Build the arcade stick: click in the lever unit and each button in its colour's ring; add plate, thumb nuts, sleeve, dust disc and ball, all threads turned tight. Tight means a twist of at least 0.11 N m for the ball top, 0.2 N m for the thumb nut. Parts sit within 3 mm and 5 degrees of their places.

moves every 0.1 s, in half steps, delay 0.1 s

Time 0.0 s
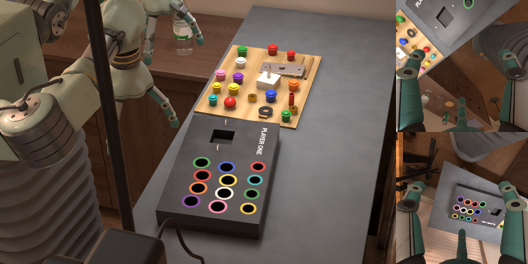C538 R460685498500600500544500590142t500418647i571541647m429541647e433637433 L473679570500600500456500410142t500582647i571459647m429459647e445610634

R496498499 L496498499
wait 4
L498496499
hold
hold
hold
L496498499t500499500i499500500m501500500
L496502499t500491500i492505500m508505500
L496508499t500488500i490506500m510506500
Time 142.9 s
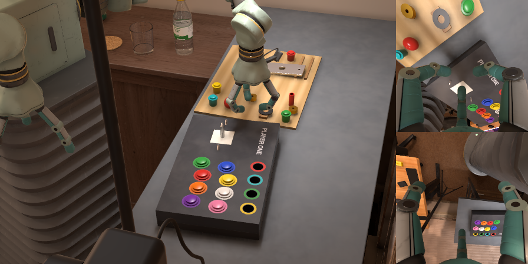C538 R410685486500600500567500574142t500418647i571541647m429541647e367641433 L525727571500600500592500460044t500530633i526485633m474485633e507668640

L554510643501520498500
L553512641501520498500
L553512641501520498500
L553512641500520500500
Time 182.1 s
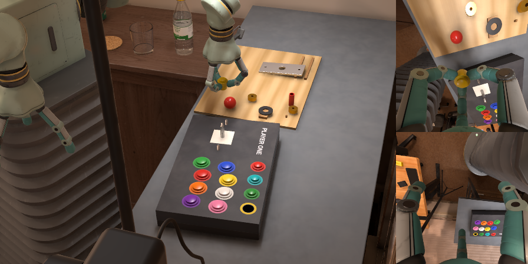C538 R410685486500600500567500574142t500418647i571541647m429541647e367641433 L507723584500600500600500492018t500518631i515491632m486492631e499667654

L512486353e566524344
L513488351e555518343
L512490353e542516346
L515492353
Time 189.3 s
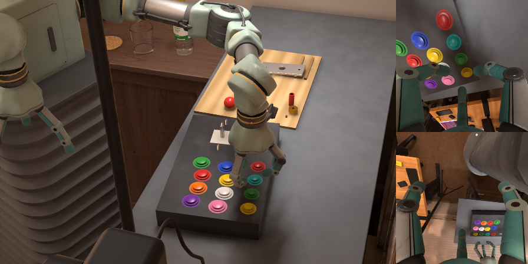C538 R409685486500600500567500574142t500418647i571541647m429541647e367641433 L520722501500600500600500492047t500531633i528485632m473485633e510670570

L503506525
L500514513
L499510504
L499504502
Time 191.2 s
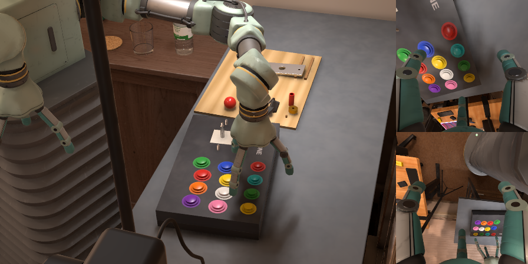C538 R409685486500600500567500574142t500418647i571541647m429541647e367641433 L521723505500600500600500492137t500576648i567462647m433461647e512670575

L521486581500504500500t500493499i490505499m509505499
L531494614500506500500t500494500i490506500m510505500
L536502634500508500500t500495500i490506500m510506500
L537506642500508500500t500495500i489506500m510506500
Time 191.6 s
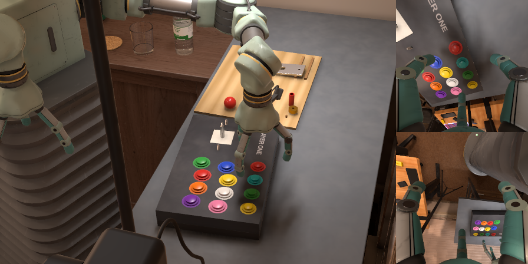C538 R409685486500600500567500574142t500418647i571541647m429541647e367641433 L524721517500600500599500490111t500565647i554469646m446468647e514668585

L539510643500508500500t500493500i489506500m510506500
L539510643500508500500t500492500i490505500m510506500
L539512643502508501500t500492500i496503500m504502500e490508621
L537512642500508500500t500492500i497502500m504502500e483506621
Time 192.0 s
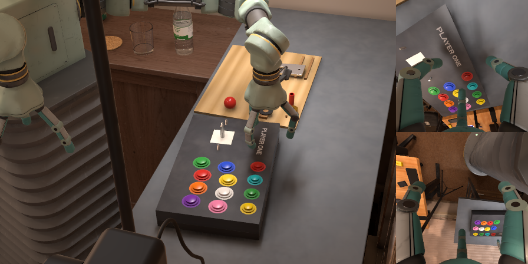C538 R410685486500600500567500574142t500418647i571541647m429541647e367641433 L531723540500600500599500485087t500557647i542475647m457475647e516669607

L537514642500508500500t500491500
L536514644500506500500t500501500i497502500m503502500
L539514643500506500500t500493499i487507498m513508498
L537514642502506501500t500498500i498501500m502501500
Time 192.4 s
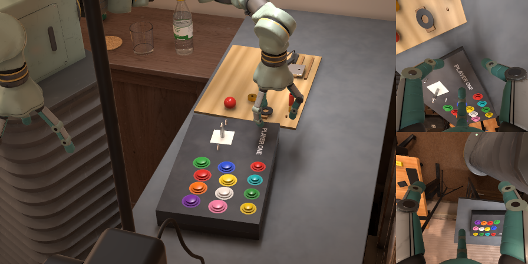C538 R410685486500600500567500574142t500418647i571541647m429541647e367641433 L537726562500600500598500481079t500551647i540477647m460477647e512669627

L537514642500508500500t500487499i489506498m511506498
L537514642500508500500t500499500i506496501m494496501
L537514642501508498500
L537514642501508498500i508496501
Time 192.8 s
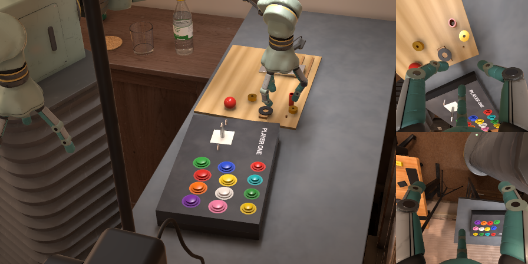C538 R410685486500600500567500574142t500418647i571541647m429541647e367641433 L544729585500600499597500477066t500543646i534480646m466480646e506667643

L537514642501508498500
L537516642500508500500
L537516642500508500500
L536518641
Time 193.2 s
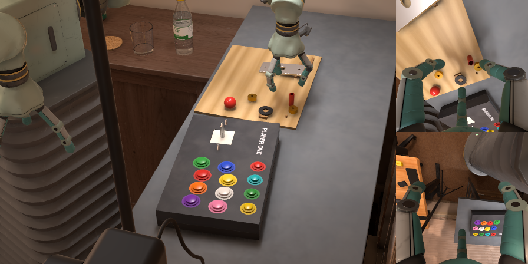C538 R410685486500600500567500574142t500418647i571541647m429541647e367641433 L550732608500600500596500473076t500546646i540477647m460477647e499665655

L536518641501506498500
L537520639501506498500
L537522636501508498500
L531526617
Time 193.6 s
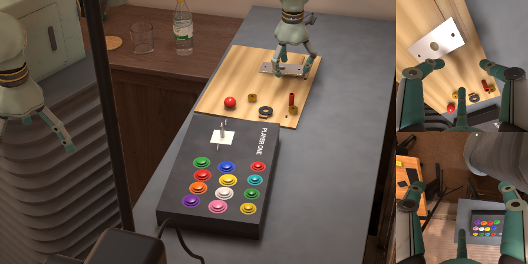C538 R410685486500600500567500574142t500418647i571541647m429541647e367641433 L556735630500600500595500469076t500546646i540477647m460477647e494663661

L521526584501506498500
L511524551
hold
L500506507
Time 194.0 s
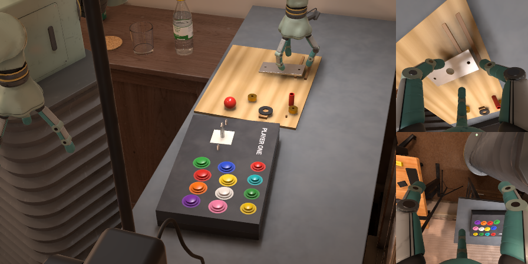C538 R410685486500600500567500574142t500418647i571541647m429541647e367641433 L560740643500600500594500466076t500546646i540477647m460477647e494664662

L497500500
hold
hold
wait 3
L495496496
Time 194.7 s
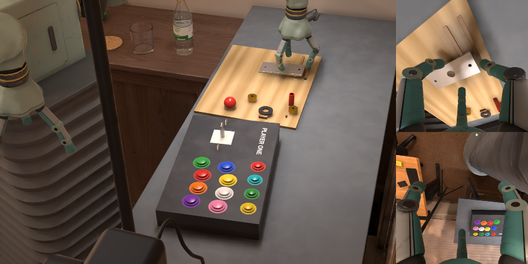C538 R410685486500600500567500574142t500418647i571541647m429541647e367641433 L560741644500600500594500466076t500546646i540477647m460477647e494664662

hold
hold
hold
hold
L497512498496500495500
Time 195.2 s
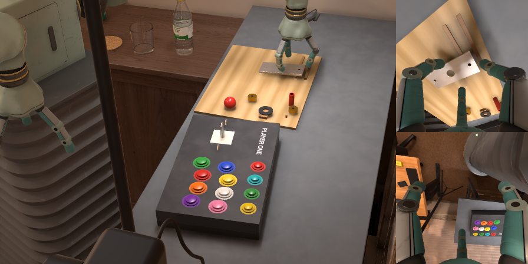C538 R410685486500600500567500574142t500418647i571541647m429541647e367641433 L560741644500600500594500466076t500546646i540477647m460477647e494664662

L497526498496500489500
L494532498496500489500
L493524502
L488512503498500496500
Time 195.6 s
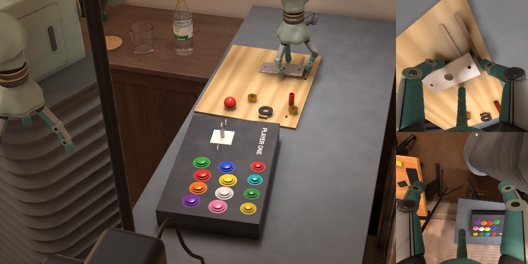C538 R410685486500600500567500574142t500418647i571541647m429541647e367641433 L560745643504600499594495466076t500546646i540477647m460477647e493664663

L484504505
L481500505
L481500505
L485500506
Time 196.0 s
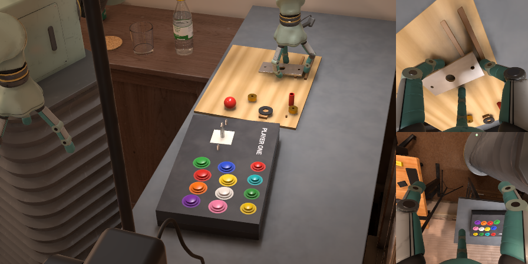C538 R410685486500600500567500574142t500418647i571541647m429541647e367641433 L558746644506600498594494466076t500546646i540477647m460477647e491663664

L490502503
hold
hold
hold
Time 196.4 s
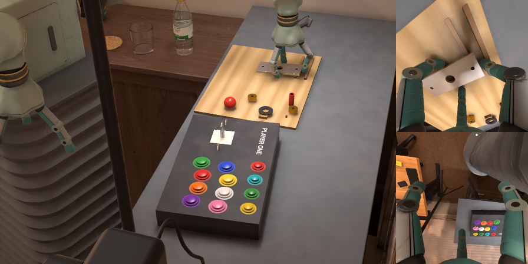C538 R410685486500600500567500574142t500418647i571541647m429541647e367641433 L557747644505600498594494466076t500546646i540477647m460477647e490662665

hold
Lt500496500i496502500m504502500
Lt500495500m504503500
Lt500495500i496502500m504503500
Lt500495500i496502500m505503500
Lt500495500i496502500m505503500
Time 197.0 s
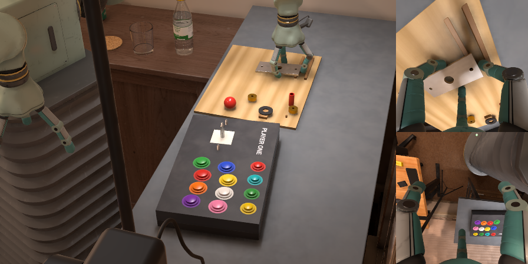C538 R410685486500600500567500574142t500418647i571541647m429541647e367641433 L557747644505600498594494466069t500543647i537479647m464479647e491662665

Lt500495500i495502500m505503500
Lt500498499i497502499m503502499
Lt500495499i491505498m508505498
Lt500490498i486508496m514508496
Lt500489497i485508495m515508495
Li486508496
L496496499
